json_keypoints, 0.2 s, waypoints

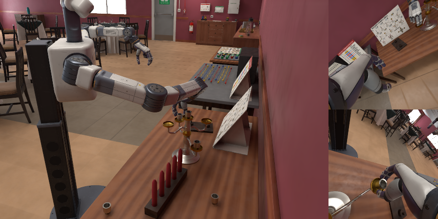R 571 -58 177, 0 1 -100, -56 83 1, 35, tips 15 21 124, 24 72 125, 6 72 125, -10 40 66, -22 39 59. L 430 399 373, 0 0 -100, -91 42 0, 55, tips 15 -12 125, 24 -82 125, 6 -82 126, -10 -40 66, -21 -39 59. Base. Camera 223 -1291 769, 19 90 -40, 98 -20 2
{"right": {"points": [571.3, -58.7, 297.4, 587.1, -80.8, 177.3, 555.8, -35.0, 177.5], "thumb": [14.8, 21.4, 124.3], "index": [23.9, 72.1, 125.2], "middle": [6.3, 71.7, 125.1], "ring": [-9.7, 40.4, 65.8], "little": [-21.5, 39.4, 59.2]}, "left": {"points": [429.6, 399.1, 493.1, 395.5, 415.5, 373.2, 463.7, 383.5, 373.1], "thumb": [14.7, -12.1, 124.7], "index": [24.1, -82.2, 125.4], "middle": [6.4, -82.4, 125.6], "ring": [-10.2, -40.4, 66.0], "little": [-21.2, -39.4, 59.2]}, "base": [0.0, 0.0, 0.000]}

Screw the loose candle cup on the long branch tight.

{"right": {"points": [571.1, -58.0, 297.4, 590.3, -71.3, 177.5, 552.6, -44.7, 177.3], "thumb": [14.8, 26.4, 124.3], "index": [23.9, 68.0, 125.1], "middle": [6.3, 66.7, 125.1], "ring": [-9.8, 40.1, 65.2], "little": [-20.9, 39.4, 58.8]}, "left": {"points": [429.2, 399.5, 493.1, 395.2, 415.6, 373.1, 463.4, 383.6, 373.1], "thumb": [14.6, -12.1, 124.8], "ring": [-10.3, -40.3, 66.0], "little": [-21.6, -39.4, 58.5]}}
